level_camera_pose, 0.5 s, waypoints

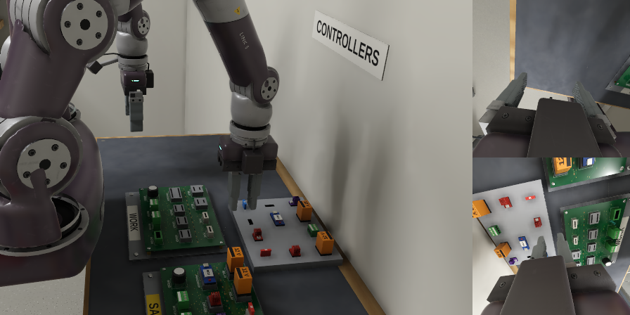R 41 461 778, -2 100 -1, -97 -2 -22, 25. L -216 443 1106, 0 100 0, 29 0 -96, 94. Base. Camera 540, 3 43 90, 100 -7 0
R510615444498600499403498478025 L446611527500600500529500404094 B500500500

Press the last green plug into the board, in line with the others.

R544619445499600499402499479025
